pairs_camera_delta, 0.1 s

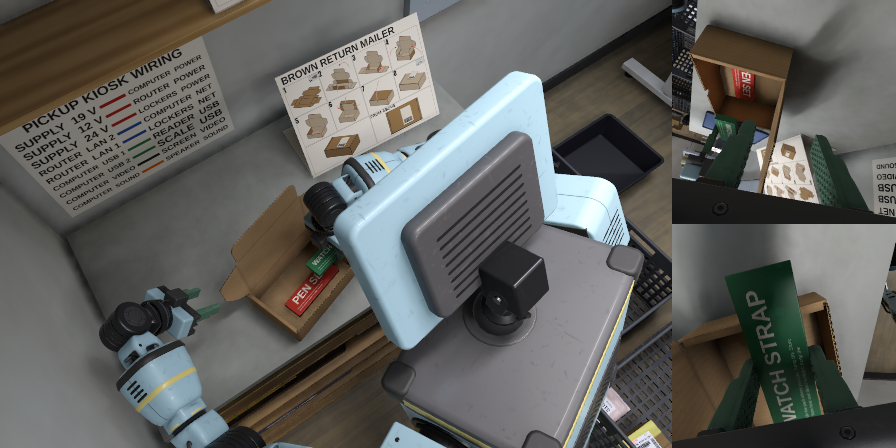R -8 57 1351, 7 47 88, 76 55 -35, 43. L -281 164 1213, 49 -11 87, -78 -50 38, 50. Base. Camera 2134, -6 -47 -88

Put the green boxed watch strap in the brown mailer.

R: position x=-38 y=+36 z=+0 rotation rx=-0.3 ry=-1.4 rz=-1.5 grip=-6 | L: position x=+0 y=+0 z=+0 | base forward=+0 left=+0 turn_left=+0.0
